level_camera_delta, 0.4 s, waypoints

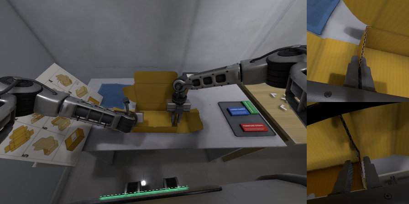R 119 487 275, 0 95 -32, 100 0 -1, 22. L -103 504 327, 1 74 67, 100 0 -1, 2. Base. Head -5 50. Camera 544, 0 77 64, 100 0 0

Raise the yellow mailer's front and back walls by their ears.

R551450515524501502488 L500508497500500499498 B500500500 E500499
